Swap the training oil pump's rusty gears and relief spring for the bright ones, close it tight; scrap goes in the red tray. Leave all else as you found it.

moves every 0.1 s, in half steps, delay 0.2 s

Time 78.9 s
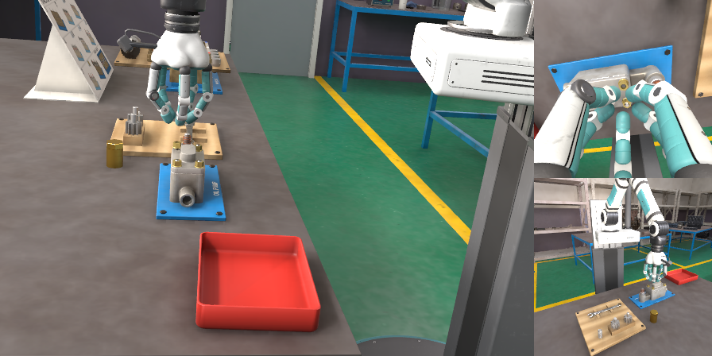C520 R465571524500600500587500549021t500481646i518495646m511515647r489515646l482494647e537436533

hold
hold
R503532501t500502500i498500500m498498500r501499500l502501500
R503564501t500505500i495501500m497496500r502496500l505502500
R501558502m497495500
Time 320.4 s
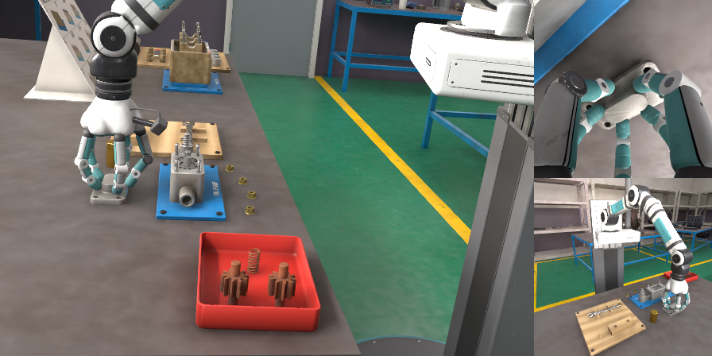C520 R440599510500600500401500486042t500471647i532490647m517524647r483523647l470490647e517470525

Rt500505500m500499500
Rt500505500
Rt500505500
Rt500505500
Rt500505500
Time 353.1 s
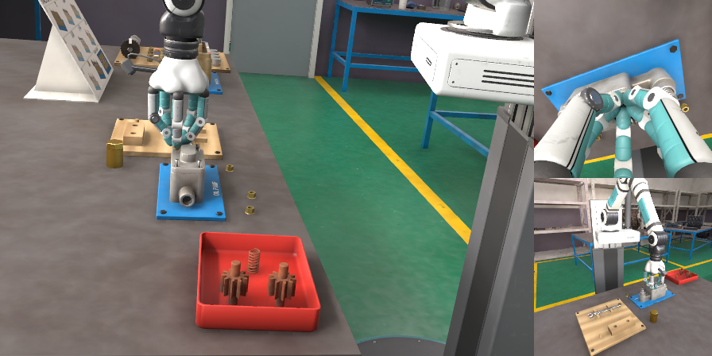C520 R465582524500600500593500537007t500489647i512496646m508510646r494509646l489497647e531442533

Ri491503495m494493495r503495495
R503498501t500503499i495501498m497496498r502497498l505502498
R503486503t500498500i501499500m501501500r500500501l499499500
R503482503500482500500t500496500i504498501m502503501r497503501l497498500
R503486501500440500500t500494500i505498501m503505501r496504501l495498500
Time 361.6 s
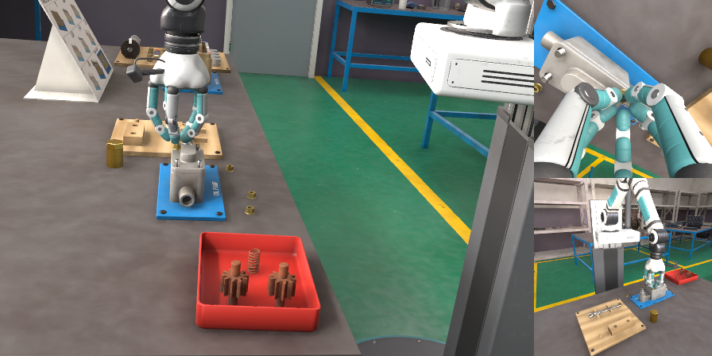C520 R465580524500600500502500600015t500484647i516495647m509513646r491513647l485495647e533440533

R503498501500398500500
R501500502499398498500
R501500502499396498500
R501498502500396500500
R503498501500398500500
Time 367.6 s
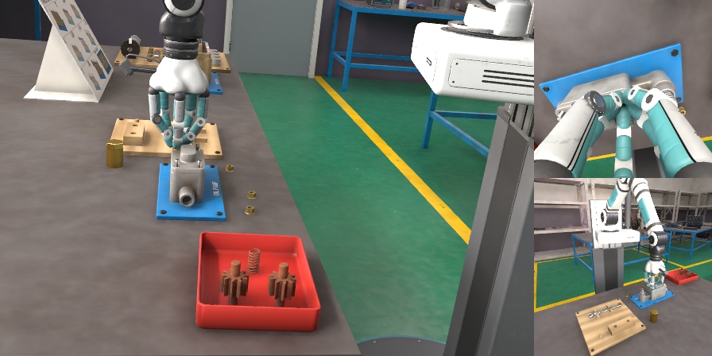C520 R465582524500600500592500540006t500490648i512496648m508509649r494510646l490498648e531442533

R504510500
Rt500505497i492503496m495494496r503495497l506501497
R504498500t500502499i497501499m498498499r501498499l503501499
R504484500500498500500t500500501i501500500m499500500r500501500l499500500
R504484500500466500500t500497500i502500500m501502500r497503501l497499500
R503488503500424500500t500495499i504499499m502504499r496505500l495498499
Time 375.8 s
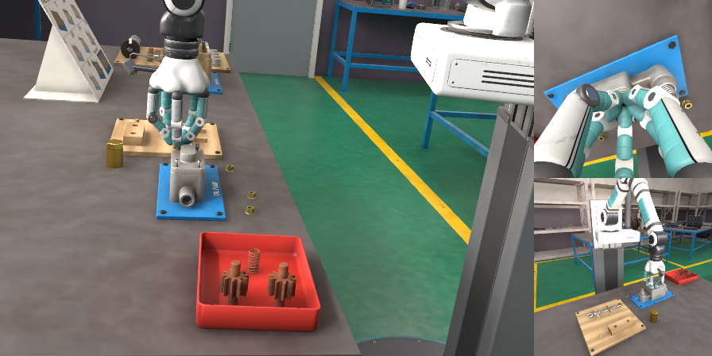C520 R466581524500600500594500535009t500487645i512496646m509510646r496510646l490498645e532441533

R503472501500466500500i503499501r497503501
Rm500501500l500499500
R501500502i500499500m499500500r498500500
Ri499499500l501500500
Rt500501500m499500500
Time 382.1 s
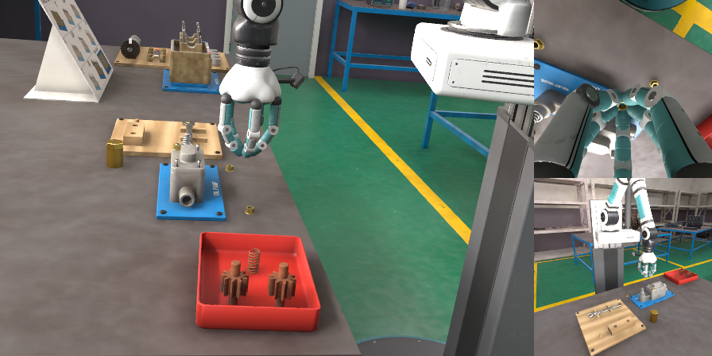C520 R496580515500600500473500404010t500486646i512496646m507510646r492510646l487496646e546429528

R464492476500402500500
R462498477500404500500t500505497l505501497
R460502477498404501500
R462508477498404501500
R465512478501408502500
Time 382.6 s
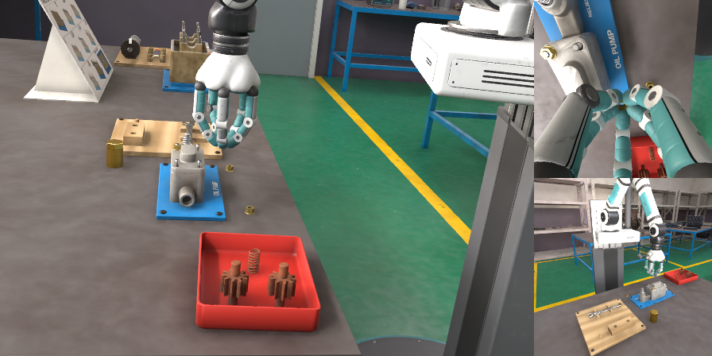C520 R486576509500600500560500420010t500486646i512496646m507510646r492510646l487496646e544431525

R477518486501434502500
R489520494498464501500
R497520499498486501500
R503518501
R503510501
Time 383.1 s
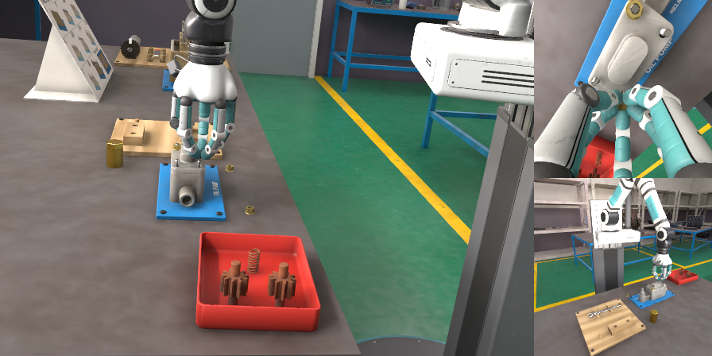C520 R478580504500600500597500476010t500486646i512496646m507510646r492510646l487496646e538437523

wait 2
R503498501500500500500t500504498i495502497m497495497r503497497l503501498
Rt500501499i498501499m499498499r501499499l501500499
R503496501t500499500i501500500m500501500r500501500l499500500
R503484501
R500474500t500499500i501500500m501501500r499501500l499500500
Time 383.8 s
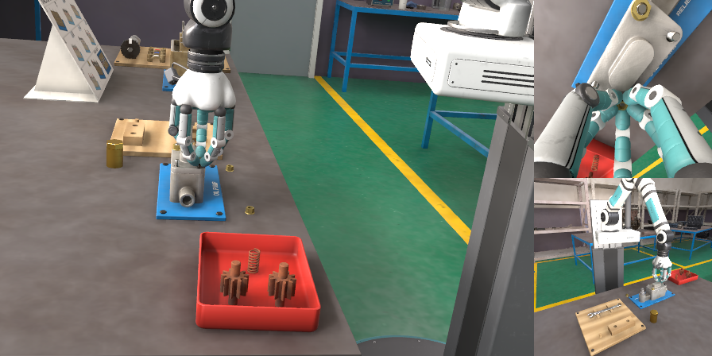C520 R478583504500600500597500478011t500485646i513495646m508510646r492510646l487495645e537438522

R500480500m501501500r499501500
Ri502499500m502502500r498502500
hold
Rl499500500
Rt500501501i499501501m499499501r501500501l500500501
R503506503t500504501i496502501m497497501r502497501l503501501
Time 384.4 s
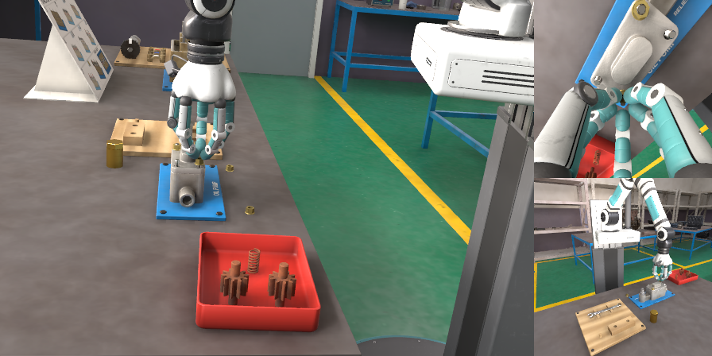C520 R478579504500600500597500477015t500484646i515495646m509512646r491512646l486495646e538437522

R503516503t500505500i496502500l503501501
R503512501500502500500t500506500i494502500m496495500r503496500l504502501
R501504502500510500500t500501499i498500499m496494499r504495499l505502500
R503502501500546500500m499498498r504495499l506502499
R503504501500582500500t500503498i496501498m497495497r502497498l504501498
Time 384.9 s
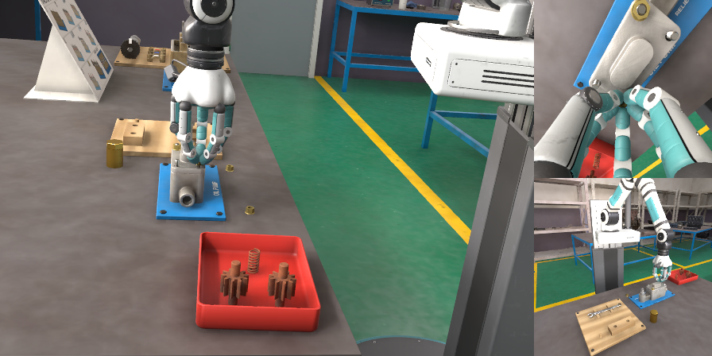C520 R478581504500600500597500476009t500488647i512497648m507511648r492510647l488496647e537438522

R503504501500598500500t500508496i490504494m493491493r505492494l509503494
R503502501500602500500
R503502501500604500500t500507497i490504495l509502495
R503504501500604500500i491503496
R503504501500604500500r504493496
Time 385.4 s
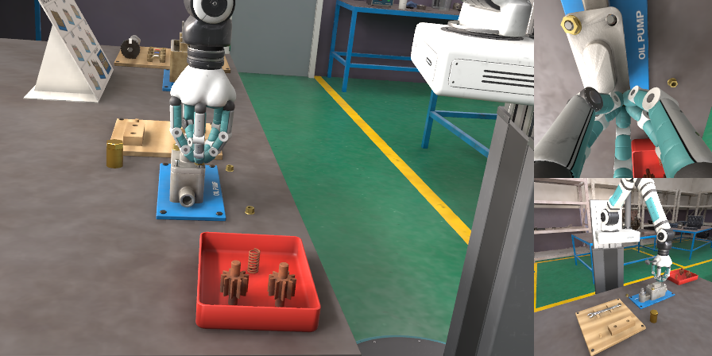C520 R478581504500600500551500414004t500490646i510496646m507508647r494509646l490497647e537438522

R503504501500604500500
R503506501498604501500m494492495
R503506501498602501500l508502495
R502504504499602498500
R501504502499604498500
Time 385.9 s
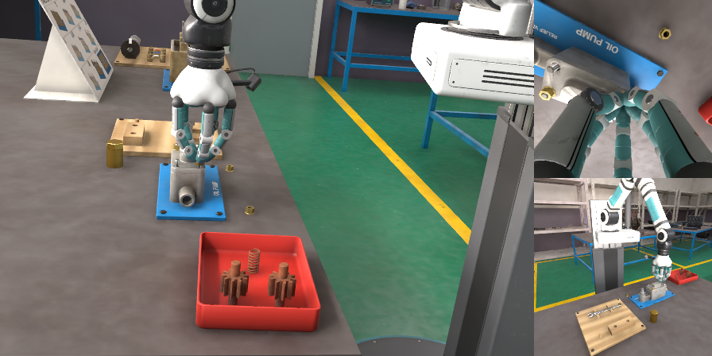C520 R478581504499600500458500409004t500490646i510497647m506508647r494508646l490497647e538438522

R503506501500604500500
R503506503500604500500
R503506503498604501500
R503506501498602501500
R503506501500602500500
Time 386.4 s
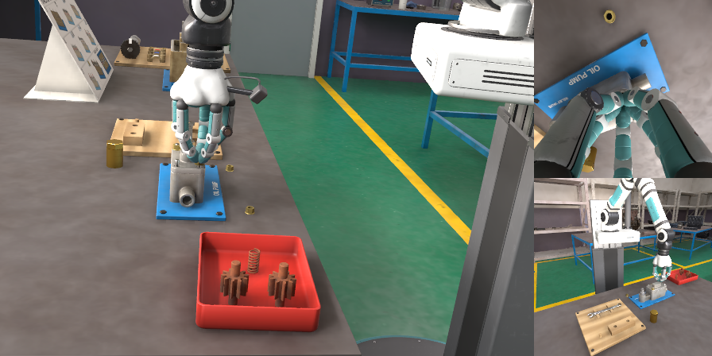C520 R478581504500600500402500482004t500490646i510497647m506508647r494508646l490497646e537438522

R503506503500604500500
R503504503500604500500
R503504501500604500500
R503506501500604500500
R503506501500604500500t500500501i500501500m499500500r499500500l501500500
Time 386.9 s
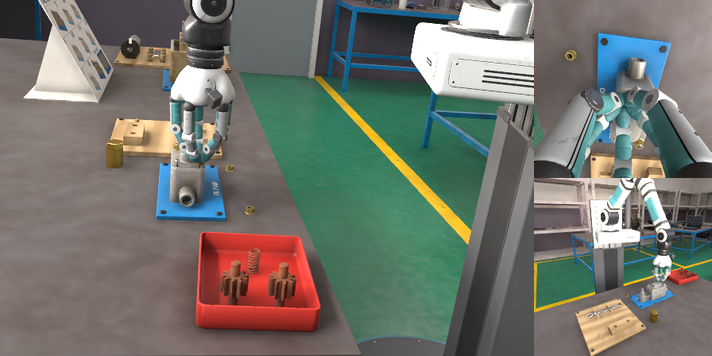C520 R478581504500600500429500570004t500490646i510497647m506508647r494508646l490497646e537438522

R503504501500602500500t500504501l504501500
R504506500500602500500
R505506502500604500500t500506499i498500499l501499499
R503506503500604500500t500505496i491503495m494491494r505492495l509501495
R503506503500604500500i490503495m493491494r506491495l510501494
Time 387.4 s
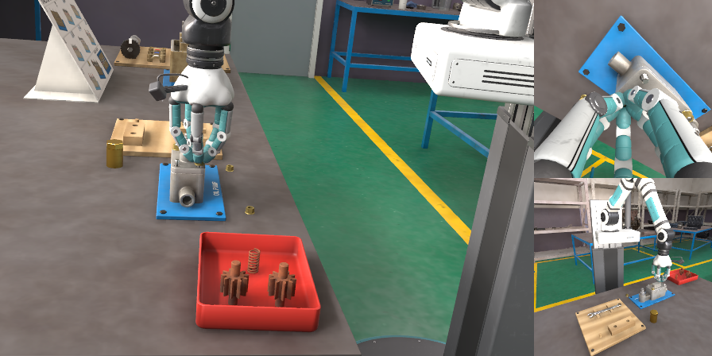C520 R478581504500600500517500599005t500493648i511496647m507510648r493511647l489498648e537438522

R505506502500604500500t500505496i489504495m492490494r506490495l511501495
R505506502500584500500
R503506501500544500500
R503506501
hold
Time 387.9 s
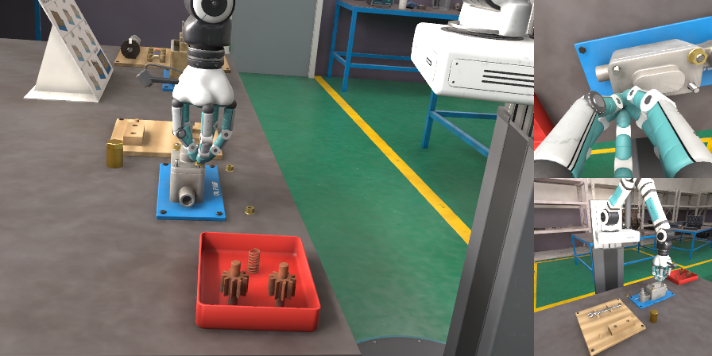C520 R478581504500600500585500552002t500493646i511496648m507507647r494509647l490498647e537438522

hold
R503494501t500505497i490504494m493493494r505492495l509502495
R503484501500492500500t500500499i495502496m497497497r502497497l504500497
R503486501500456500500t500494500i502500498m501503499r498502499l498498499
R503492503500418500500t500492500i504499498m503506499r496504499l495498499
R503496503500402500500i503500499r497504500
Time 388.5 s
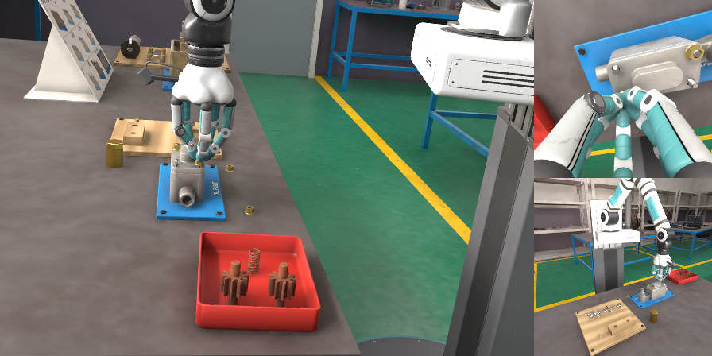C520 R478580504500600500585500552002t500492646i511496648m506507647r494509647l489498647e538437522

R503498501500398500500i502500500
R501498502500398500500
R501498502500398500500
R501498502498398501500
R501500502498396501500
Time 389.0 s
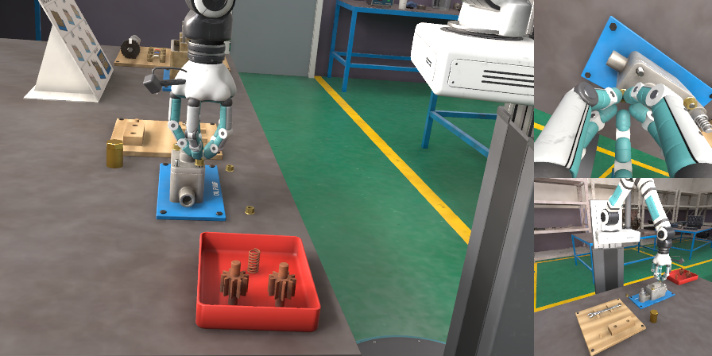C520 R478579504500600500514500599015t500484646i515495647m509513646r491513646l485496646e539436522

R501500502500396500500
R503498501500398500500
R503498501500398500500
R501498502500398500500
R501498502500396500500
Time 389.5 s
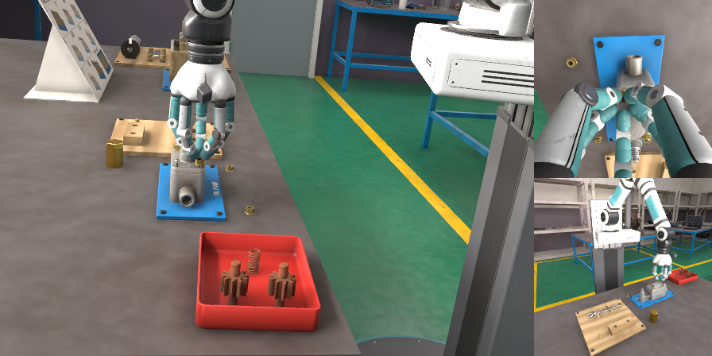C520 R478579504500600500426500568016t500484646i515495647m509513646r491513647l485495646e539436523

R501498502500396500500
R503498501500398500500
R503498501500398500500
R503498501500398500500
R501498502500398500500
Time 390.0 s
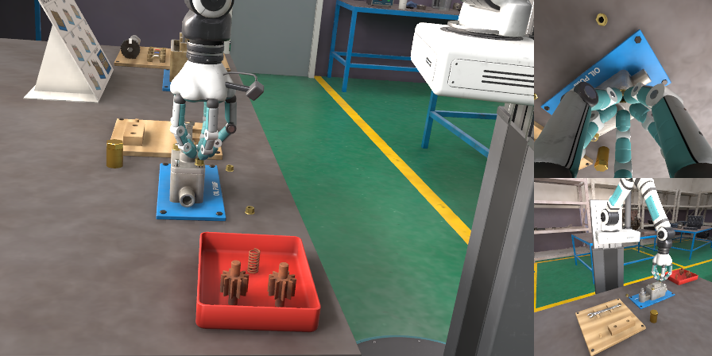C520 R478579504500600500403500477016t500484646i515495647m509513646r491513647l485495646e538437523

R503498501500396500500
R503498501498396501500
R502498499498398501500
R503500501501398502500
R503500501501396502500
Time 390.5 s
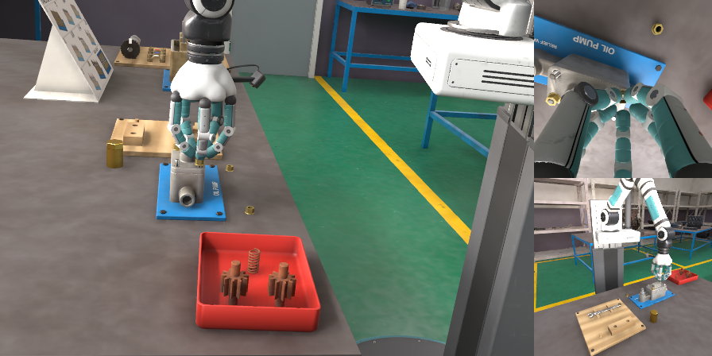C520 R478579504500600500464500407016t500484646i515495647m509513646r491513647l485495646e539436523

R503498501500396500500
R503498501500398500500
R503498503500398500500
R503498503500398500500
R501498502500398500500
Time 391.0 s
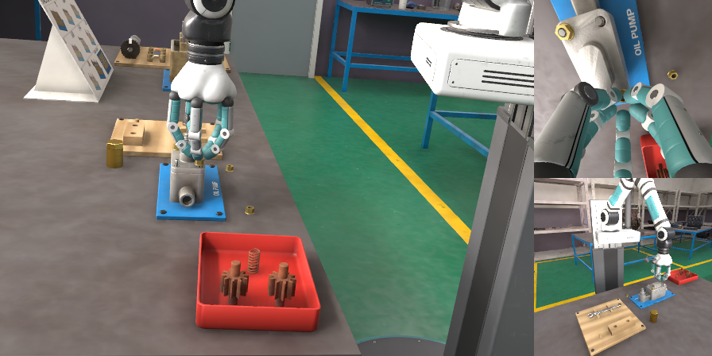C520 R478579504500600500557500418016t500484646i515495647m509513646r491513647l485495646e538437522

R501498502500416500500
R503498501500456500500
hold
hold
R501508502t500501500i498501500r501499500l501500500
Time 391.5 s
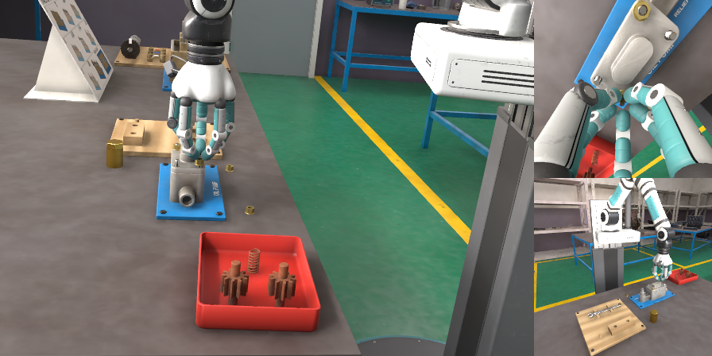C520 R478579504500600500598500480016t500484646i515495647m509513646r491513647l485495646e538437522

R501518502t500505500i495502500m498497500r503496500l504501500
R501514502498504501500
R503504501498512501500t500505500i494502500m498496500r503496500l504501500
R505500502500546500500t500499500i499500499m499498500r500499500l505501500
R503500501500582500500t500504498i493502496m498496498r503495497l504501498
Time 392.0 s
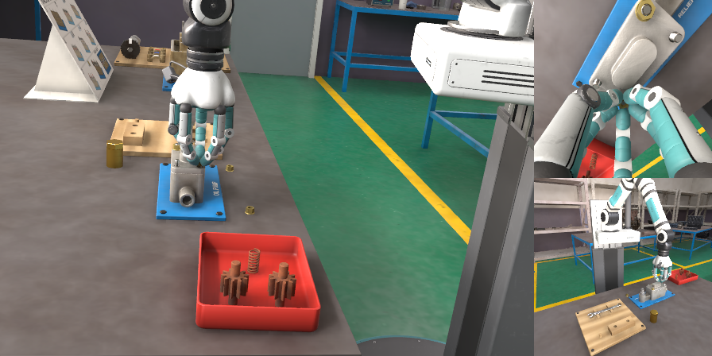C520 R478582504500600500598500480011t500487647i513496648m508512646r492511647l487496647e537438522

R503502501500600500500t500510494i485505490m492490492r508487491l513504492
R503502501500604500500t500517490i477509484m487483486r513481485l521506485
R503500501500604500500t500517489i475509482m485482484r514479483l522506484
R503502501500604500500t500511493i482508488m491490492r509487490l514502491
R501504502500604500500i484508489m491489491r509486490l515503490
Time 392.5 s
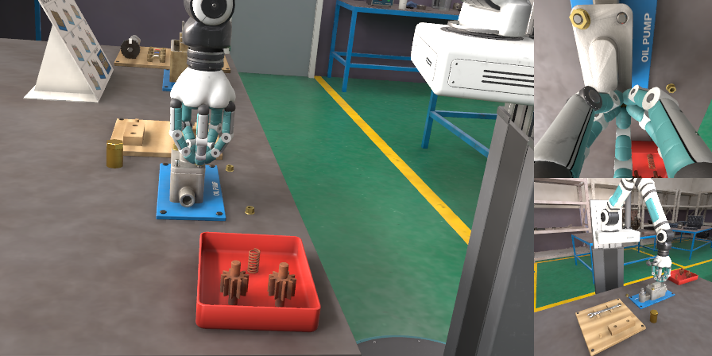C520 R478582504500600500568500427007t500489646i511496647m508509646r494510646l489497646e537438522

R501504502500604500500t500509494i483508488m490488490r509485489l516503489
R503506501500604500500t500498502i502501501m502504502r497502501l497498502
R503506501498604501500t500500502
R503506501497602499500t500501502
R503506503499604498500t500502502
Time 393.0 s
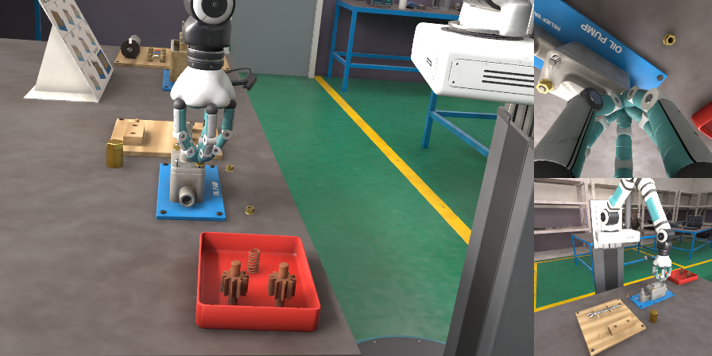C520 R478581504500600500469500405002t500492644i510496646m507507644r496508645l491498645e537438522

R503508501500604500500t500503501r499499500
R503508501500604500500t500503498i491502495m495495497r504493496l508500496
R503510501498604501500t500504496i488503493m494492495r505491494l511501494
R500510500498604501500t500504496i487503493r506491494l512501494
R500506500500604500500t500505496i487503492m494492494r506491494l512502493
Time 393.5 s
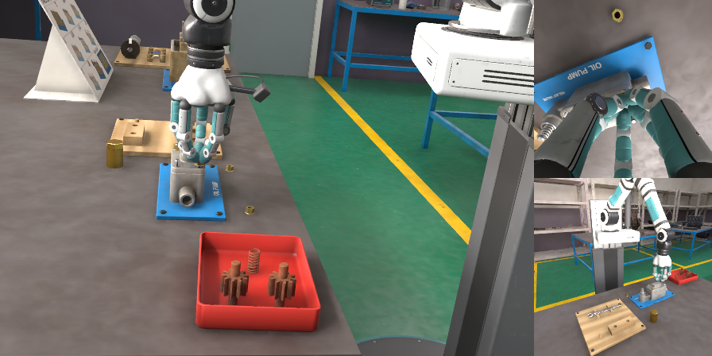C520 R478581504500600500404500471005t500494646i513497647m508511646r493511646l487498647e537438522

R501506502500604500500i486504492m494492494r506491494l512503493
R501506502498604501500t500507496i485504491m493491493r507490493l513503492
R501506502498604501500t500508495i484505490m493490492r507489492l514503491
R501506502500604500500t500509495i483505489m492490492r508488491l515504490
R501506502500604500500i482505489m491489492l516504490
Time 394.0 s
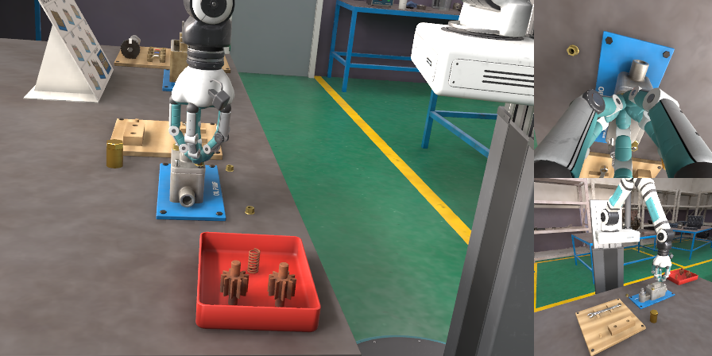C520 R478581504500600500422500563002t500494644i511497646m506508645r495508645l489498646e537438522

R503506501500604500500t500496502i500499500m502504502r497503502l501499501
R503506503500604500500l503500501
R503506503500604500500
R503506501500604500500l506501500
R503506501502604499500t500498501i497500498m500499499r501498499l507501499
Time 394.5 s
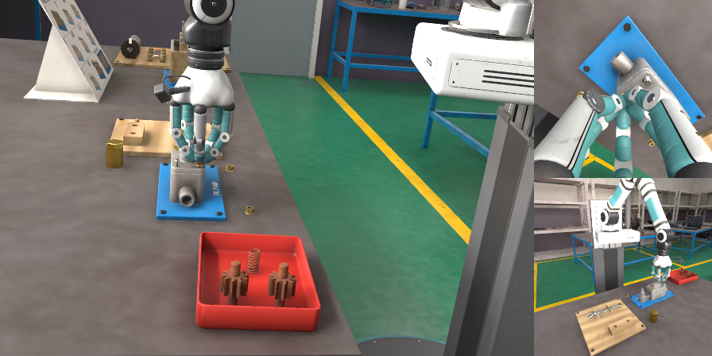C520 R478581504500600499508501600005t500493645i512497647m508510646r493510646l488497647e537438522

R503506501502604499500t500502499i491502495m496494496r505493496l510502494
R502506504500584500500
R502506504500544500500l510501493
Rm497496498
hold
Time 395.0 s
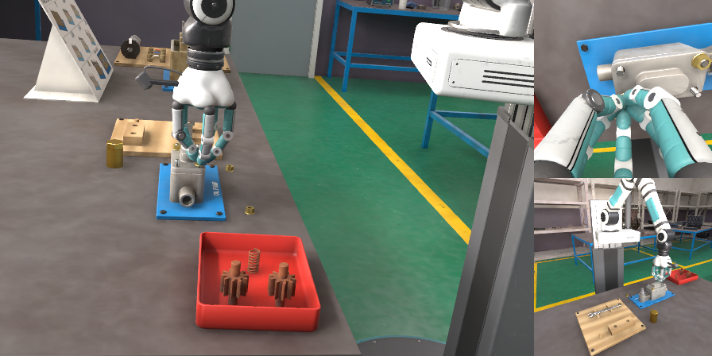C520 R478582503500600500583500555004t500494644i512497646m507510645r494510646l489498648e537438522

hold
R504492505t500501500i495501498m498498499r502497498l505501497
R504482505500492500500t500501500i499500500m500500499r500499500l501500500
R503484503500458500500t500495501i503499500m503504501r498503501l496498500
R503490501500420500500t500492501i503499500m504505501r497504501l496498499
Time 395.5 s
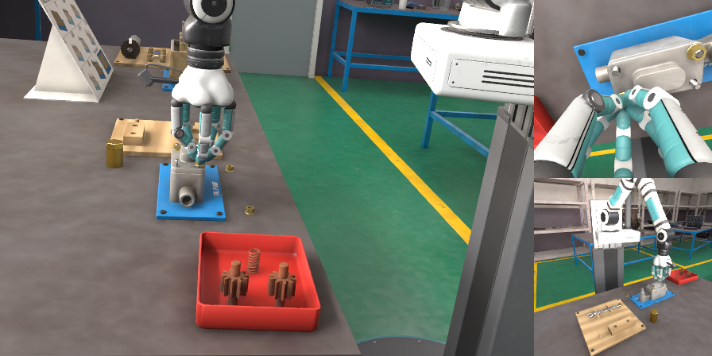C520 R478581504500600500586500551003t500493645i512497647m507509645r494509646l489498648e538438522

R503496501500400500500t500492501r498503500
R503498501500396500500t500494501i501499500m501502501
R501500502500398500500t500497501l499499500
R501500502500398500500m499499501r499500500
R501498502500398500500
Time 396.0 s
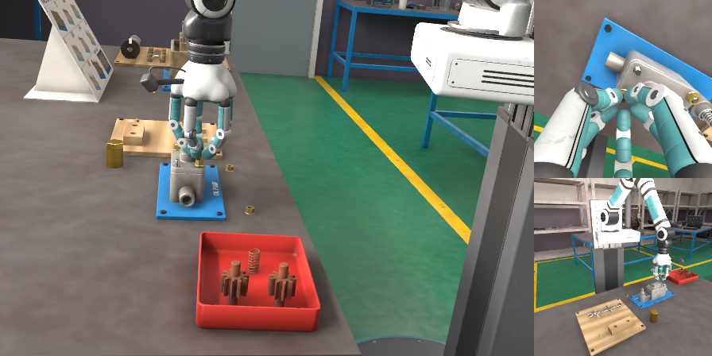C520 R478579504500600500524500597016t500485646i515495647m511514646r491513646l485496647e539436523

R503498501500396500500
R501498502500396500500
R501498502500398500500
R501498502498398501500
R503498501498398501500
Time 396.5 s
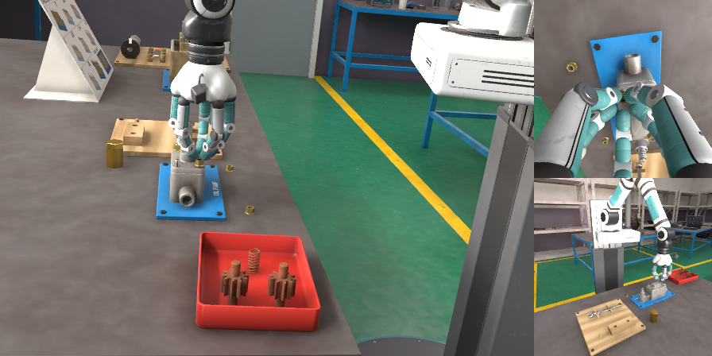C520 R478579504500600500433500574016t500484646i515495647m510513647r491513646l485495647e538437522

R503498501500398500500
R503498501500396500500
R501500502500396500500
R501498502500398500500
R503498501500398500500
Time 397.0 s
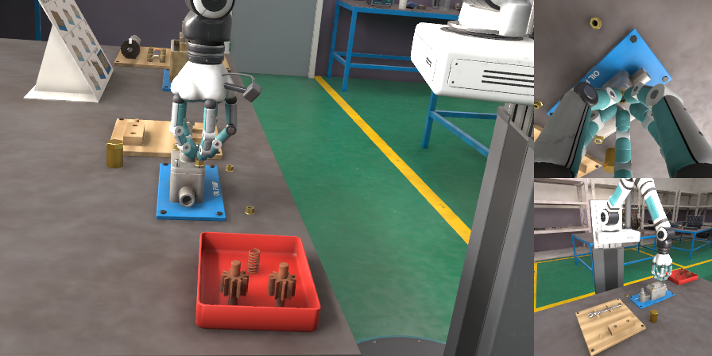C520 R478579504500600499401500487016t500484646i515495647m510513647r491513646l485495647e538436523

R503498501501396502500
R503498501501396502500
R503498501500398500500
R503498501500398500500
R501498502500398500500
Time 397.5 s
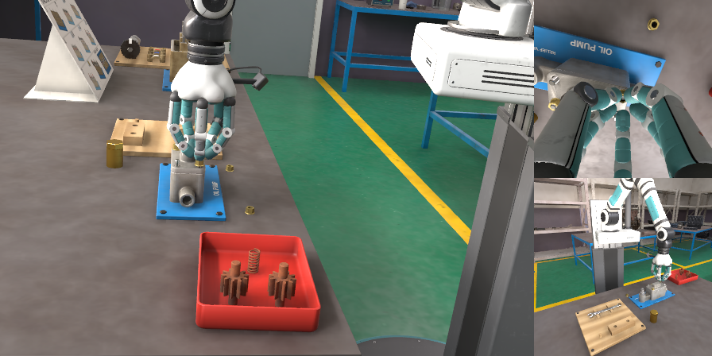C520 R478579504500600500447500415016t500484646i515495647m510513647r491513646l485495647e538436522

R503498501500398500500
R503500501500398500500
R503498501500396500500
R503498501501396502500
R503498501501398502500
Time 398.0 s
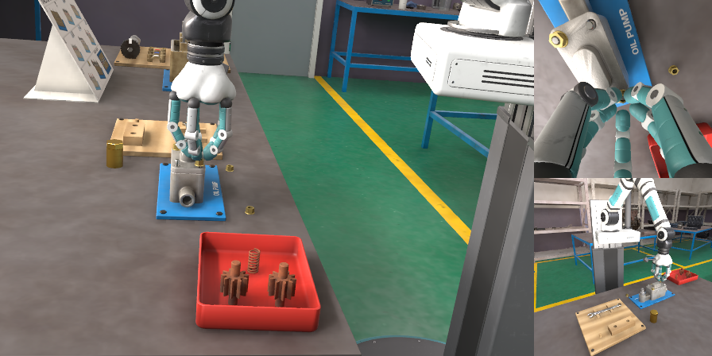C520 R478580504500600500548500412016t500484646i515495647m510513647r491513646l485495647e538437522

R503498503500398500500
R502498504500416500500
R501498502500458500500
R503498501500488500500
hold
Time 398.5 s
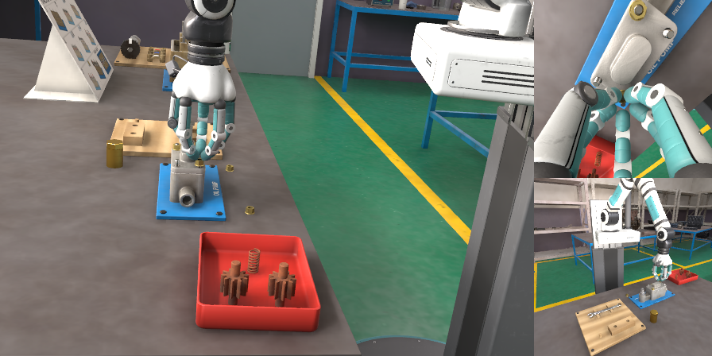C520 R478580504500600500598500479016t500484646i515495647m510513647r491513646l485495647e538437522

hold
R501510502t500503500i497501500m498497500r502498500l503501500
R501518502t500505500i495502500m497496500r503497500l505502500
R503514501498504501500i495502500m497496500r503497500
R503504501498512501500t500505500m496495499r503496500l506502499
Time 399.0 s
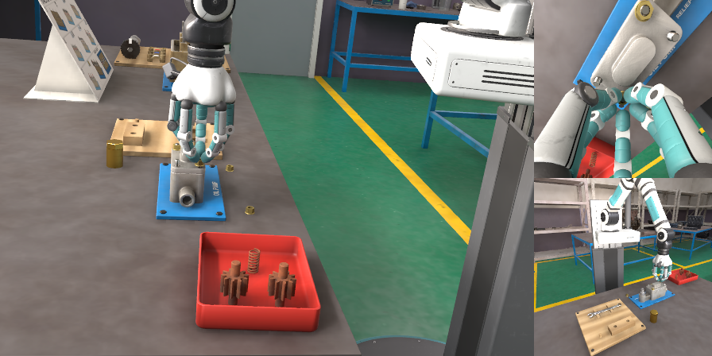C520 R478581504500600500598500481014t500485647i514495647m509512647r491512646l486495647e538437522

R503500501500546500500t500503498i494502497m496495497r502496498l505501497
R503502501500582500500t500509494i485505490m491488491r507489492l514504491
R503504501500600500500t500515489i477508483m486481483r512482484l522506484
R503502501500604500500t500515491m487482485r511484487l521506486
R502504499500604500500t500508496i486504492m491490492r506491493l513504492
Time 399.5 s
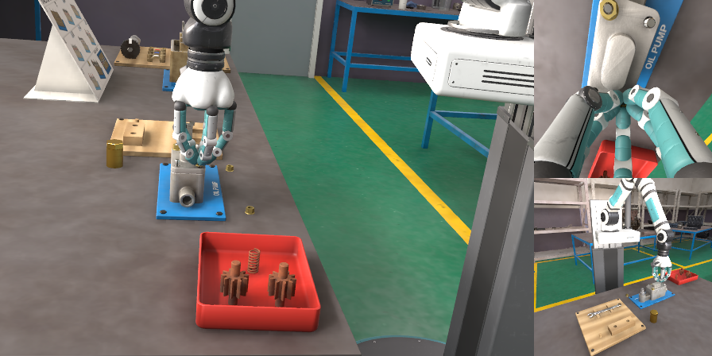C520 R478582504500600500581500442006t500489646i511496647m507509647r494509646l489497646e537438522

R500506500498604501500t500508495i486504491m491490491r507490492l514504491
R501506502498604501500t500498502i502499502m501503502r497504503l497499502
R503506501499604498500t500501502
R503506501499604498500i502500501l498499501
R503504501500604500500t500501500i497501499m499498499r500499500l502500499
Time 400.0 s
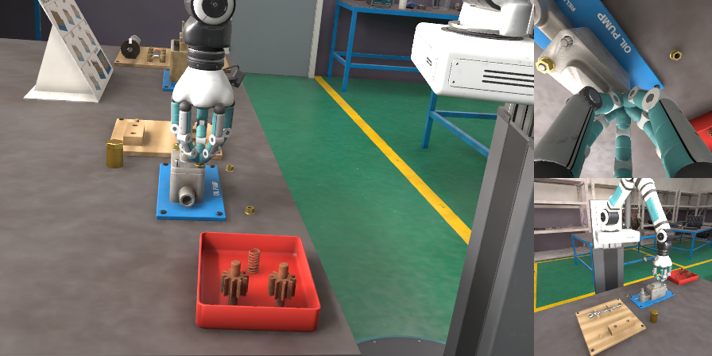C520 R478582504499600500498500400006t500489646i510496646m507509646r494509645l489497646e537438522

R503506501498604501500t500504496i490504494m494492495r505493495l509501495
R503506501498604501500t500504496i490503495
R501504502500604500500t500505497i492503495m494493495l508501496
R503504501500604500500m495495496l507501497
R503504501500604500500m495495496r503495497l507502497
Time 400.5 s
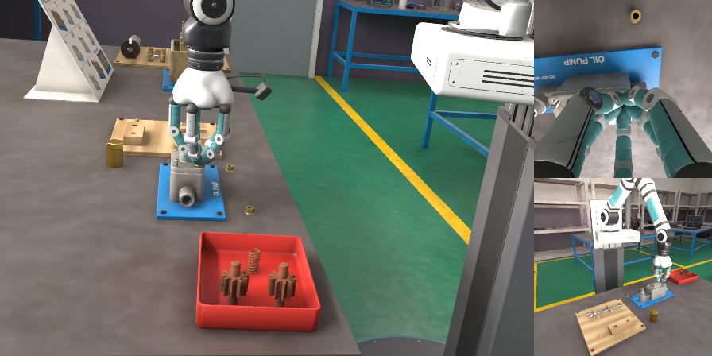C520 R478582504500600500417500445005t500490646i511496647m507508646r494509645l490497646e537438522

R503504503498604501500i492503496
R503506503498604501500
R503506501500604500500
R503504501500604500500
R503506503500604500500
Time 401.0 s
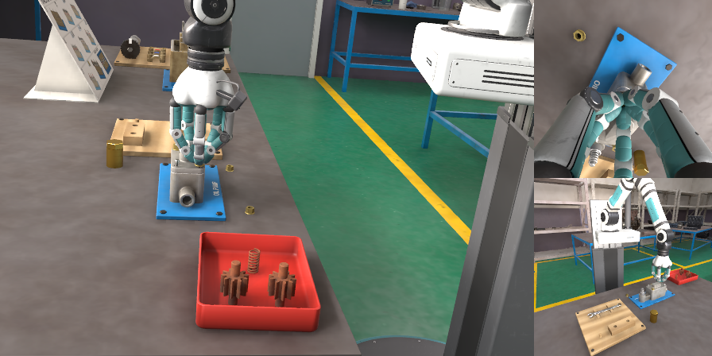C520 R478582504500600500407500538005t500490646i511496647m507508646r494509645l490498646e537438522

R503506503498604501500
R503506503498604501500
R503506503500604500500
R503506501499604498500
R503506501500604500500
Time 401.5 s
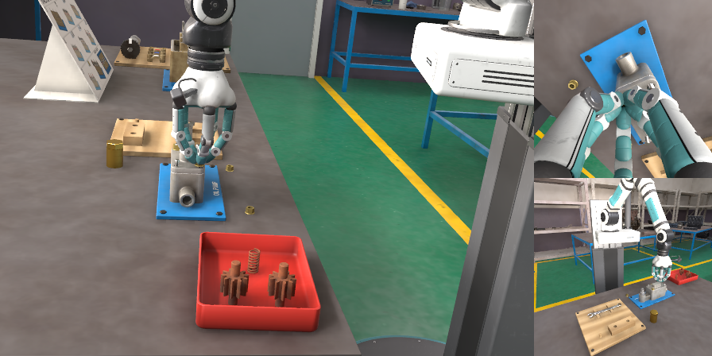C520 R478582504499600500478500598005t500490646i511496647m507508646r494509645l490498646e537438522

R503506503500604500500
R504506500500604500500
R504506500500604500500
R503506501500584500500
R503504501500544500500
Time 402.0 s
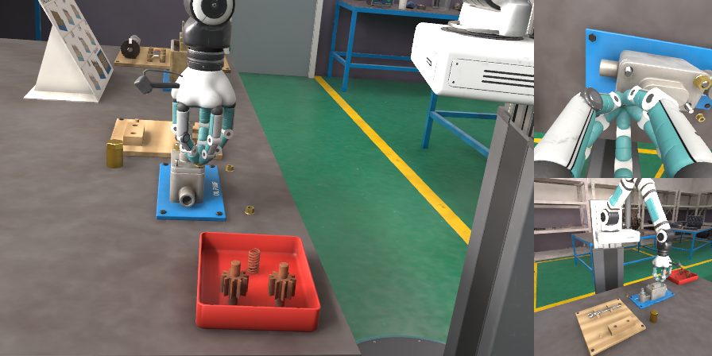C520 R478582504500600500568500573005t500490646i511496647m507509646r494510645l490498646e537438522

Rt500499500i498501499m499499500r499500500l501499500
Rt500504498i492503496m495494496r503495497l507501496
hold
R503500503t500503499i495502498m497496498r502496498l504501498
R505488502t500499500i501500500m499500500r499500500l499500500
R504482500500482500500t500496501i504499500m502503501r497503501l496498501
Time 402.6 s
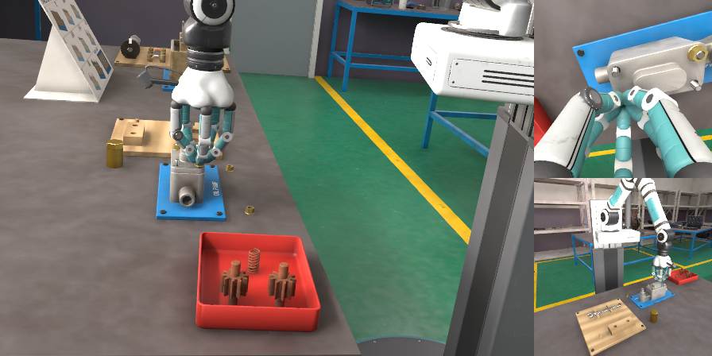C520 R478582504500600500586500551006t500490646i510496647m507509646r494510646l490498646e537438522

R503486501500440500500t500495500i504499499m503504500r497504500l495498500
R502494504500410500500t500496500r498502500
R502498504500400500500
R501498502500398500500
R503498501500396500500
